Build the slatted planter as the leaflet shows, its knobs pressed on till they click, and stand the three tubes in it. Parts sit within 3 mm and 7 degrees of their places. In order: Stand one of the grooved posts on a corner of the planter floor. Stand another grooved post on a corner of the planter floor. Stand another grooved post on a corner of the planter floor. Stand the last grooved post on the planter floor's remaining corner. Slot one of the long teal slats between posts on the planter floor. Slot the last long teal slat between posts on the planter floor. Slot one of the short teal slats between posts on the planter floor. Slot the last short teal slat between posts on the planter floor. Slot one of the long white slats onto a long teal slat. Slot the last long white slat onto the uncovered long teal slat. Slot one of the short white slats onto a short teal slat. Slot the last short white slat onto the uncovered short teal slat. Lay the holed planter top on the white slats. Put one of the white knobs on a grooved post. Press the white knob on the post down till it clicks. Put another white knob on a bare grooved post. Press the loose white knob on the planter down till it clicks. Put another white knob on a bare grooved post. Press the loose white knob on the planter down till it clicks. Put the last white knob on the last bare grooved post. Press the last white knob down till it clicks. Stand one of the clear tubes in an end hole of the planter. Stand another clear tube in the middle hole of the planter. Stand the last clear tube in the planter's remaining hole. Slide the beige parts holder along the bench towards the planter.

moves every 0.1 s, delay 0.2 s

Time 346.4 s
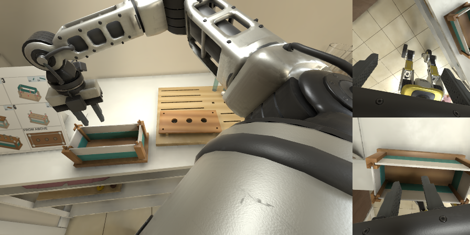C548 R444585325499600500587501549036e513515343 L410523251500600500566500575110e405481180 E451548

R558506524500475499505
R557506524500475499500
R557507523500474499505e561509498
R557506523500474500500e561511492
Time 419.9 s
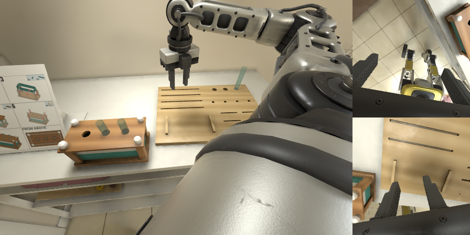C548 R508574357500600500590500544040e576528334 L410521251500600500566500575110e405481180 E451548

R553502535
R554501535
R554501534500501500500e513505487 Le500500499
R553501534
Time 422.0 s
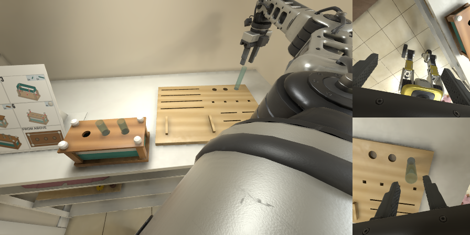C548 R582580404500600500591500542040e580529332 L410521251500600500566500575110e405481180 E451548

R501527500
R500516500
R499506500501499500460
hold
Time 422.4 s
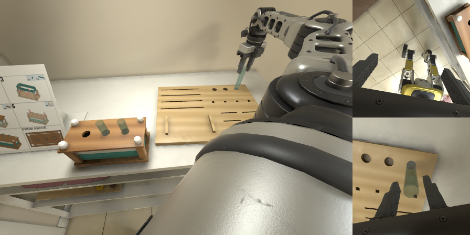C548 R583592404500600499591500542040e579530332 L410521251500600500566500575110e405481180 E451548

R500500500500500500500
hold
R500498500
R498487499
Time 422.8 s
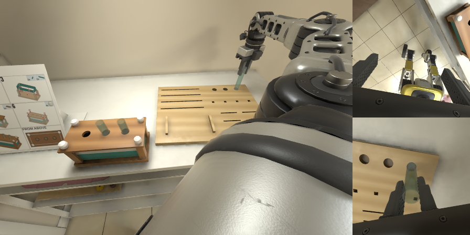C548 R582592404500600500591500542022e580530332 L410521251500600500566500575110e405481180 E451548

R494476496
R479476488
R464482478
R452485472e517503485 Le500500499
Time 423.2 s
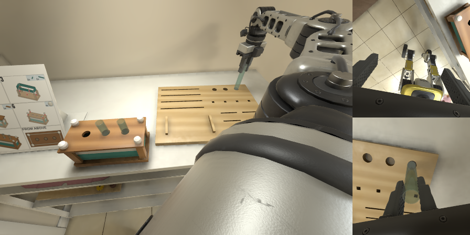C548 R578584402500600500591499542022e583529329 L410521251500600500566500575110e405481180 E451548

R447486469
R444486467
R444486466
R443486466499499501500
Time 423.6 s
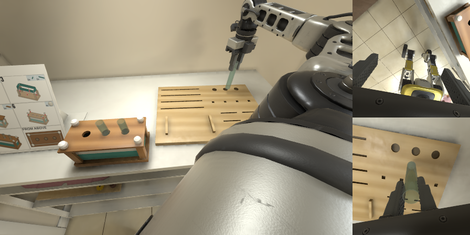C548 R557578389501600501591499542022e588530324 L410521251500600500566500575110e405481180 E451548

R442486467
R443486467
R443486467
R443486466
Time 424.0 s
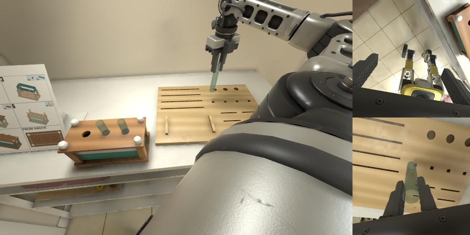C548 R536573377500600501590499543022e585529327 L410521251500600500566500575110e405481180 E451548

R443486466
R444486467
R444486467e463490522 Le500500500
R444486468
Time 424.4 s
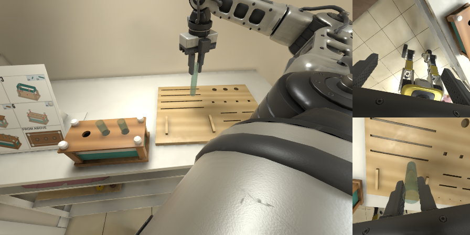C548 R512567363500600500590500543022e574528336 L410521251500600500566500575110e405481180 E451548

R444485468500499500500
R444486467
R444486467
R444486467
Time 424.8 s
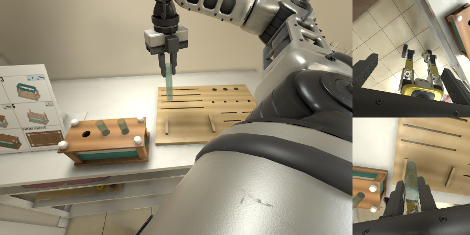C548 R485560348501600500590499544022e554522344 L410521251500600500566500575110e405481180 E451548

R444485467e443485503
R444485467e441482497
R444486468
R444487467
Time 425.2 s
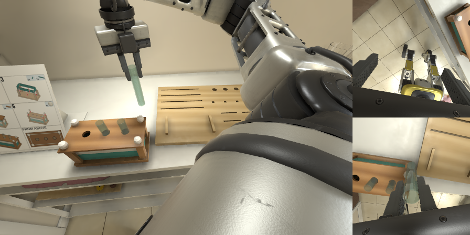C548 R461553334501600500590499544022e529516346 L410521251500600500566500575110e405481180 E451548

R444488467500499501500
R447498468
R451512471
R465524480
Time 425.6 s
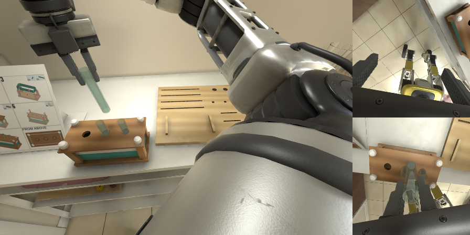C548 R437549320501600500589499545022e504512339 L410522251500600500566500575110e405481180 E451548

R482528491
R494521498
R499509500
hold
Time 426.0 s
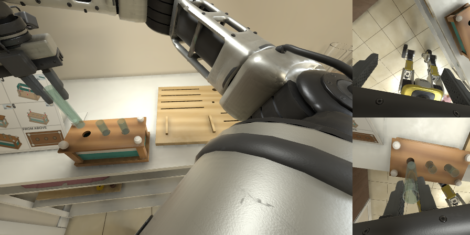C548 R427559315500600500589500545022e495515335 L410522251500600500566500575110e405481180 E451548

hold
hold
R501502500
R500504500
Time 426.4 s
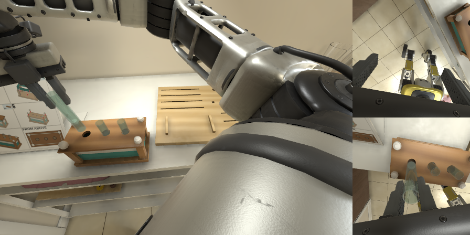C548 R427559315500600500589500545022e495516335 L410522251500600500566500575110e405481180 E451548

R500506500
R500506500
R500506500
R500506501
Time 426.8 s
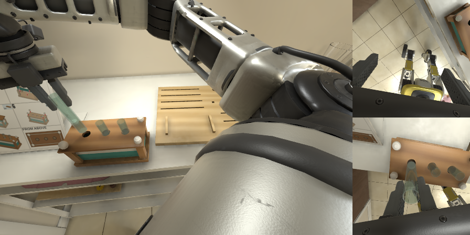C548 R427562314500600500589500545022e496517335 L410522251500600500566500575110e405481180 E451548

R500506501
R500506500
R500506500
R500505500
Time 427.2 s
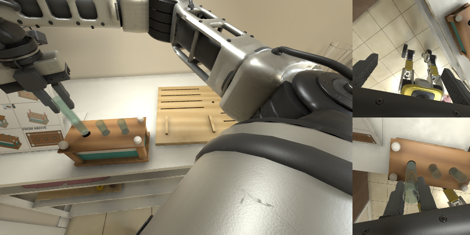C548 R427564315500600500589500545022e496518336 L410522251500600500566500575110e405481180 E451548

R500505500
R500506499
R500505500
R500503500
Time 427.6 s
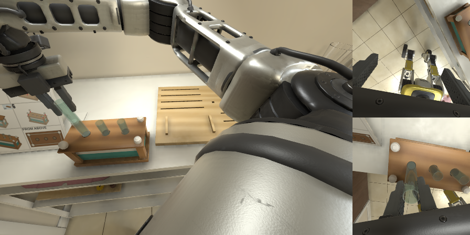C548 R427567315500600500589500545022e496519336 L410522251500600500566500575110e405481180 E451548

hold
hold
hold
R500513500
R500527500
